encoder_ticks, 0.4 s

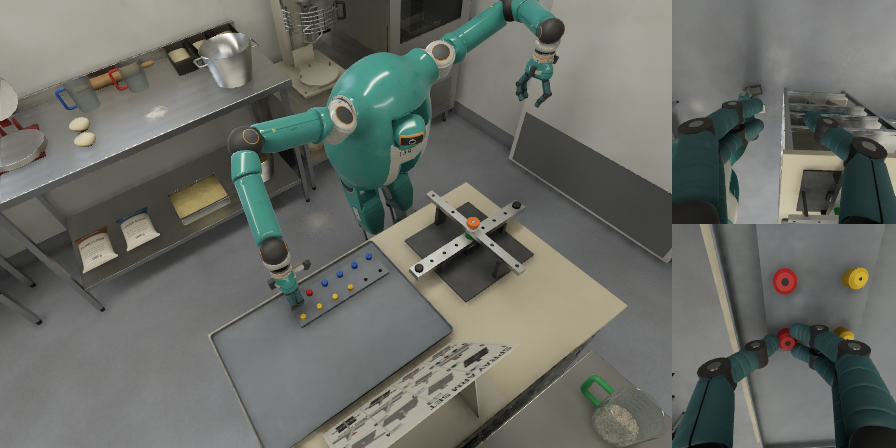R joints 64 116 -91 90 117 -56 -13, 272 -659 35, 3 0 -100, 99 -13 3, 10, tips 0 -13 144, 12 14 146, -12 14 146. L joints 75 103 -46 120 -68 97 33, 341 369 221, 1 0 -100, 99 -14 1, 40, tips 0 29 146, 12 -29 146, -12 -28 146. Torso joints 476. Base. Camera 892 -880 1099, -53 36 -76, 65 75 -10
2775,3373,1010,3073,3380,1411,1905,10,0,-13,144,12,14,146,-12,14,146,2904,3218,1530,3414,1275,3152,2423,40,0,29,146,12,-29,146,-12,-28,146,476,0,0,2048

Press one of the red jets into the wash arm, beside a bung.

2775,3373,1010,3073,3380,1411,1905,0,0,3,137,12,0,141,-12,1,141,2904,3218,1530,3414,1275,3152,2423,40,0,29,146,12,-29,147,-12,-29,147,476,0,0,2048
